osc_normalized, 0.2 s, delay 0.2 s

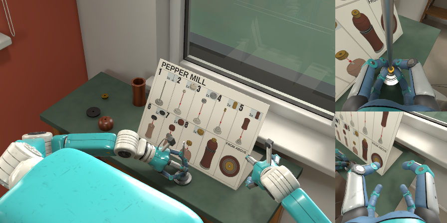R 487 -182 162, 63 43 -64, 3 -84 -54, 66, tips 0 -40 123, 40 0 123, 0 39 123, -39 0 123. L 450 52 54, 47 -69 -56, -37 -72 58, 16, tips 0 14 121, 12 0 120, 0 -16 122, -15 0 122. Camera -353 -406 1121, 63 41 -66, 54 -84 0

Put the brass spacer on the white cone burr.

[0.000, 0.000, 0.000, 0.000, 0.000, 0.000, -0.04, 0.000, 0.000, 0.000, 0.000, 0.000, 0.000, 0.000, 0.000, 0.000, 0.000, 0.000, 0.000, 0.000, -0.002, 0.009, 0.000, 0.000, 0.000, 0.98, 0.000, 0.000, 0.000, 0.000, 0.000, 0.000, 0.000, 0.000, 0.000, 0.000, 0.000, 0.000]
